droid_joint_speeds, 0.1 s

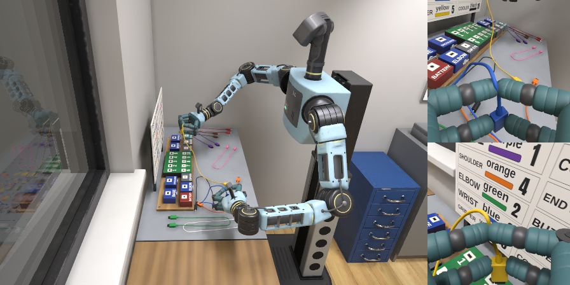R joints 75 61 -105 108 115 16 39, 581 -124 210, 75 64 -19, 66 -72 21, 0, tips 19 -13 106, 19 -2 106, -19 13 108, -19 -12 109. L joints -11 33 16 96 -69 87 -160, 401 252 137, 23 -95 -23, -91 -29 28, 0, tips 19 5 109, 19 -7 109, -19 -12 107, -19 13 108. Torso joints 739. Base. Camera 524 1174 854, -7 -87 -48, -100 6 4

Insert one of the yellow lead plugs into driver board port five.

[-0.34, -0.40, -0.04, -0.21, 0.90, 1.29, -0.41, 1.00, 0.000, 0.000, 0.000, 0.000, 0.000, 0.000, 0.000, 0.000, 0.000, 0.000, 0.000, 0.000, 0.00, 0.00, 0.00, 0.00, 0.00, 0.00, 0.00, 1.00, 0.000, 0.000, 0.000, 0.000, 0.000, 0.000, 0.000, 0.000, 0.000, 0.000, 0.000, 0.000, 0.000, 0.000, 0.000, 0.00]
